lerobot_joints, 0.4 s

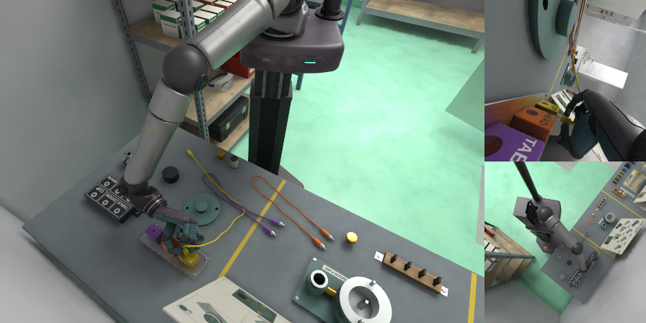R joints 36 103 -15 45 -90 -88 -43, 597 -201 68, 89 28 -37, -30 96 2, 4, tips 16 34 106, 19 61 109, 7 45 62, -10 43 56, -22 42 51. Torso joints 906. Base. Camera 834 -35 752, -64 -6 -77, -9 100 0
{"j1.pos": 36.1, "j2.pos": 102.8, "j3.pos": -15.4, "j4.pos": 44.6, "j5.pos": -89.9, "j6.pos": -88.5, "j7.pos": -43.3, "grip.pos": 5, "thumb_x.pos": 16.5, "thumb_y.pos": 33.5, "thumb_z.pos": 105.6, "index_x.pos": 19.0, "index_y.pos": 60.7, "index_z.pos": 109.1, "middle_x.pos": 6.5, "middle_y.pos": 45.4, "middle_z.pos": 62.4, "ring_x.pos": -9.9, "ring_y.pos": 43.5, "ring_z.pos": 55.8, "little_x.pos": -22.0, "little_y.pos": 41.9, "little_z.pos": 50.8, "t1.pos": 905.6, "forward.pos": 0.0, "left.pos": 0.0, "turn_left.pos": 0.0}

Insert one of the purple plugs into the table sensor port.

{"j1.pos": 36.4, "j2.pos": 102.5, "j3.pos": -15.7, "j4.pos": 45.8, "j5.pos": -90.1, "j6.pos": -88.9, "j7.pos": -44.3, "grip.pos": 11, "thumb_x.pos": 17.5, "thumb_y.pos": 28.5, "thumb_z.pos": 105.6, "index_x.pos": 17.7, "index_y.pos": 64.9, "index_z.pos": 107.5, "middle_x.pos": 6.5, "middle_y.pos": 44.3, "middle_z.pos": 71.4, "ring_x.pos": -9.8, "ring_y.pos": 39.2, "ring_z.pos": 61.9, "little_x.pos": -21.9, "little_y.pos": 39.6, "little_z.pos": 55.0, "t1.pos": 905.6, "forward.pos": 0.1, "left.pos": -0.1, "turn_left.pos": 0.0}
